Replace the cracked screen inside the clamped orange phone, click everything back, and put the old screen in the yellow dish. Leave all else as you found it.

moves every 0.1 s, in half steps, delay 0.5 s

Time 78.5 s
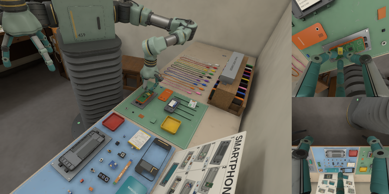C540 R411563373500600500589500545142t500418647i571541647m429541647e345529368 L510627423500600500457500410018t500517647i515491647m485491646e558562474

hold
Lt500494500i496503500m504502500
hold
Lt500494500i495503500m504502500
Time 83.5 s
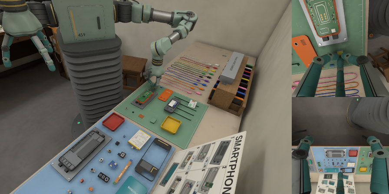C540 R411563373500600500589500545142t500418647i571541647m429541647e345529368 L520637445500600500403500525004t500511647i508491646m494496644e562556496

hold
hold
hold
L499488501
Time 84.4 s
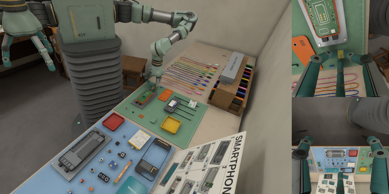C540 R411563373500600500589500545142t500418647i571541647m429541647e345529368 L520638445500600500403500525019t500518646i515491647m485491647e562556496

L483484474497462508500
L482490470497456508500
L481492466497454508500
L479492464496454510500
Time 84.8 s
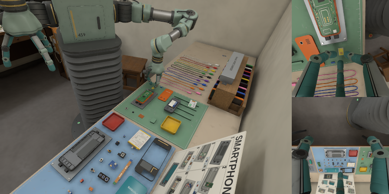C540 R411563373500600500589500545142t500418647i571541647m429541647e345529368 L520632444500600500403500525024t500520646i517490647m483490647e562554497

L478492466496454510500
L479492464496454510500
L478494466497454508500
L478494463496454510500
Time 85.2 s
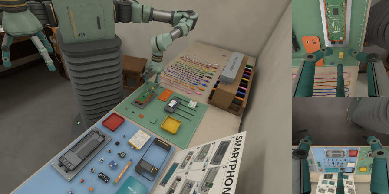C540 R411563373500600500589500545142t500418647i571541647m429541647e345529368 L517629439495600498400496503047t500532646i528485647m473484647e562554494

L479494464496454510500
L479492464496454510500
L478492466497454508500
L478492466497454508500
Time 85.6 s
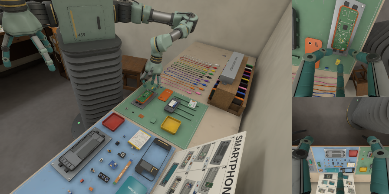C540 R411563373500600500589500545142t500418647i571541647m429541647e345529368 L513628432491599494404489475048t500532646i528484647m472484647e562556491

L477492464496454510500
L478492463496454510500e493512473
L479494464496454510500
L481494469497458508500
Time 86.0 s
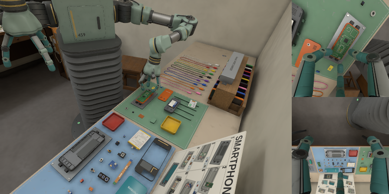C540 R411563373500600500589500545142t500418647i571541647m429541647e345529368 L510627425487599488415483449048t500532646i528484647m472484647e561559487

L486496480497472506500
hold
hold
hold
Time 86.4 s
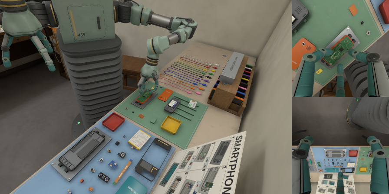C540 R411563373500600500589500545142t500418647i571541647m429541647e345529368 L506626419486597483434478428048t500532646i528484647m472484647e560562483

L500512503500498500500
L500526503
L499532501
L499526501
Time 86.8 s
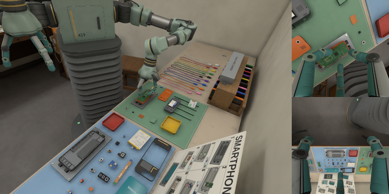C540 R411563373500600500589500545142t500418647i571541647m429541647e345529368 L504626415486597479447475419048t500532646i528484647m472484647e559564479

L499514501
hold
hold
hold
Lt500495500i495503500m504503500
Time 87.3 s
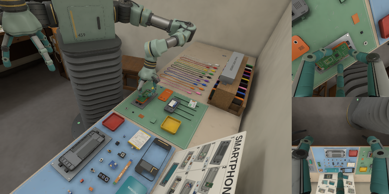C540 R411563373500600500589500545142t500418647i571541647m429541647e345529368 L504630415486597479448475419048t500532646i528484647m472484647e558566480

hold
Lt500495500i495503500m504503500
Lt500499500i497501499m501500500
Lt500497499i493503497m505502498
Lt500496499i493503498m506503498
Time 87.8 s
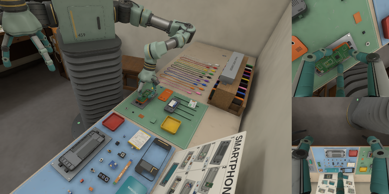C540 R411563373500600500589500545142t500418647i571541647m429541647e345529368 L504632415486597479448475419048t500532646i528484647m472484647e558567480

Lt500496499i494503498
hold
hold
hold
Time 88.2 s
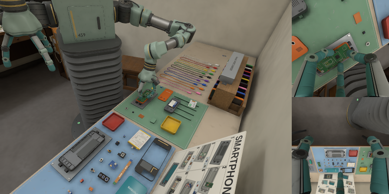C540 R411563373500600500589500545142t500418647i571541647m429541647e345529368 L504632415486597479448475419038t500526646i524487647m476487647e558567480

hold
hold
hold
hold
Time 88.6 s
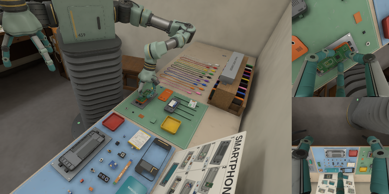C540 R411563373500600500589500545142t500418647i571541647m429541647e345529368 L504632415486597479448475419033t500522645i523488646m477488646e558567480

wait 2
L499494501
L499490501
L499484501
L499480501
Lt500499500i493502498m506502498
hold
Lm507502498
Lt500503501i499498500m503498500
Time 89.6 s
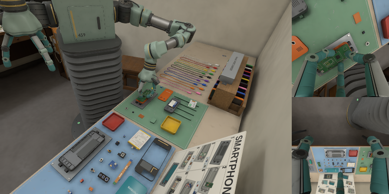C540 R411563373500600500589500545142t500418647i571541647m429541647e345529368 L504631415486597479448475419033t500522645i523489646m477489646e558567480

hold
L501496499i498498500m503498500
L510496485m503499500
L525498465i497499500m504500500
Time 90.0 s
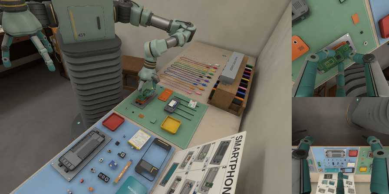C540 R411563373500600500589500545142t500418647i571541647m429541647e345529368 L504629415486597479448475419032t500521645i522490646m477489646e558566480

L544498439
L557502420499500499500
L555516422i496501499m504501499
L544534439i495501499
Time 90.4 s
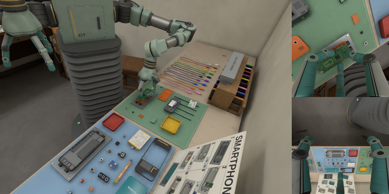C540 R411563373500600500589500545142t500418647i571541647m429541647e345529368 L504629415486597479448475419035t500524646i523487647m477487647e558566480

L525542465m504502499
L512538486m505502498
L501522499i495502498
Lt500504500i498500498m501499498
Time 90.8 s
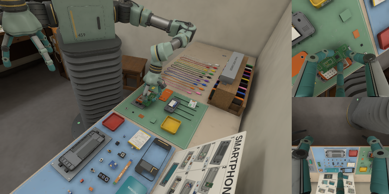C540 R411563373500600500589500545142t500418647i571541647m429541647e345529368 L512629403486597479448475419035t500524646i523486647m478487648e558565476

Lt500507500i501497498m498497498
Li502496498m497496498
Li503497499m497497499
Li504498500m496497500
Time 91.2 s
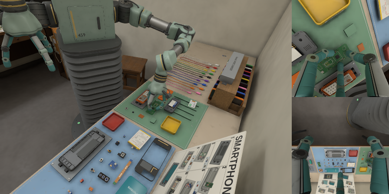C540 R411563373500600500589500545142t500418647i571541647m429541647e345529368 L516636397486597479447475419035t500524646i523487648m478487647e556568472

Li503500501
L500498503m498499501
Lm498500501
Li501500501
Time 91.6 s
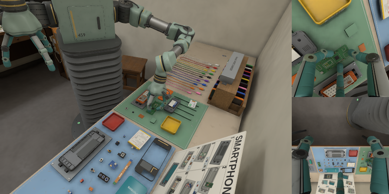C540 R411563373500600500589500545142t500418647i571541647m429541647e345529368 L516637397486597479447475419042t500531646i524484645m476485645e556569472

Li501500501
Lm498500501
L497500500507500496500
L497500497514500492500i502500501m499500501
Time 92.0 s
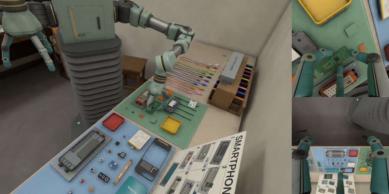C540 R411563373500600500589500545142t500418647i571541647m429541647e345529368 L516637397487597479447475419047t500531646i527484646m473483646e556569472

L496500496520500486500i502499501
L496502496520500486500m499500501
Li502499501
L497500500507500496500m500500501
hold
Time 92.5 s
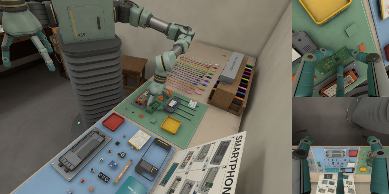C540 R411563373500600500589500545142t500418647i571541647m429541647e345529368 L516637397487597480447476418046t500531646i526485646m472484646e555569471

hold
hold
L499492501
L499482501
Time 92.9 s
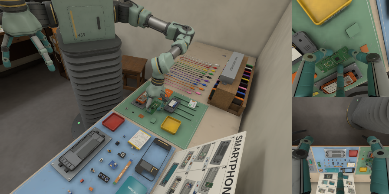C540 R410563373500600500589500545142t500418647i571541647m429541647e345529368 L516637396494599491446489416047t500531646i527484647m472484647e553566463

L499466504i500499500
L496454510499500501500t500497500i496502499m504503499
L485456525491500506500t500496499i492504497m508505497
L475466541483500511500t500483494i476514489m524514489
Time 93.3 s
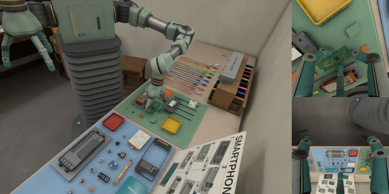C540 R411563373500600500589500545142t500418647i571541647m429541647e345529368 L516637396495600492446490416047t500531646i528485647m473484647e552565462

L469480552477500514500t500496499i495503498m506503498
L468490559477500514500t500486495i484509492m516509492
L466496557477502514500t500507503i511494505m489493505
L466496557479502515500i511494505
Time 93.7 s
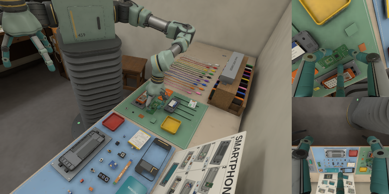C540 R411563373500600500589500545142t500418647i571541647m429541647e345529368 L516633397495599492446490416046t500531646i527484647m473484647e553563463

L468496553479502515500t500510504
L471496548481500512500
L478498532489500508500
hold
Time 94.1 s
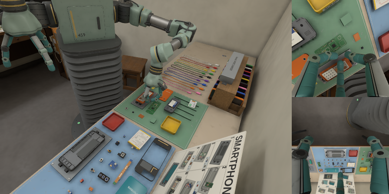C540 R410563373500600500589500545142t500418647i571541647m429541647e345529368 L511629404488597480447477418016t500519643i512493641m488493641e557564474

hold
L499498501
hold
L500498503
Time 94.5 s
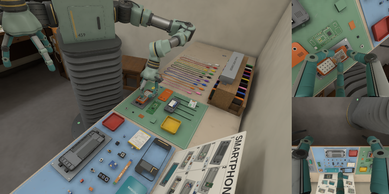C540 R411563373500600500589500545142t500418647i571541647m429541647e345529368 L505628413480593468449462423036t500527646i523487646m478487646e560568488

L500508503
L500520503
L499524501
L500520500
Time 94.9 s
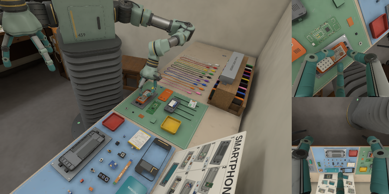C540 R411563373500600500589500545142t500418647i571541647m429541647e345529368 L504628415478591466450460424038t500527647i523487646m477487646e560568490

L500510500
hold
L499504501m499499501
Lt500495500i497501501m503501501
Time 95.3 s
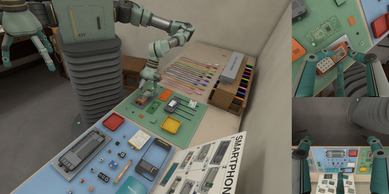C540 R411563373500600500589500545142t500418647i571541647m429541647e345529368 L504631415478592466450460423038t500527647i523487646m477487646e560569490

Lm499499501
Lt500495500i501499501
Lt500495500
Lt500491496i488506495m512506495
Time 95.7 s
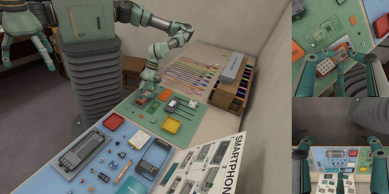C540 R411563373500600500589500545142t500418647i571541647m429541647e345529368 L504632415478591466450460424036t500527647i522488646m478488646e560570490

Lt500479488i472516482m529515483
Lt500470478i459523465m542523466
Lt500475481i455522459m545523460
Lt500489492i455519460
